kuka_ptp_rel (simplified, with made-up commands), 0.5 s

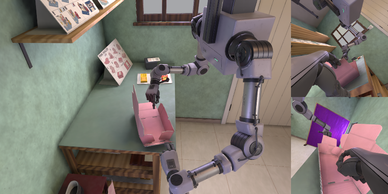R joints -19 15 122 65 -72 -45, 327 -147 884, -2 42 -91, 56 75 34, 0, tips 33 78 95, 26 110 121, 5 40 64, -11 38 58, -27 36 54. L joints 5 30 74 116 -100 -100, 355 245 880, -4 -76 -64, 3 64 -77, 75, tips 15 -2 125, 25 -92 125, 5 -91 125, -11 -40 66, -27 -37 59. Torso joints 532. Base. Camera 553 811 1653, -13 -80 -58, -98 19 -4

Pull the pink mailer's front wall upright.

R: PTP_REL {A1 -3.59, A2 -0.85, A3 2.57, A4 -1.65, A5 2.06, A6 19.85}
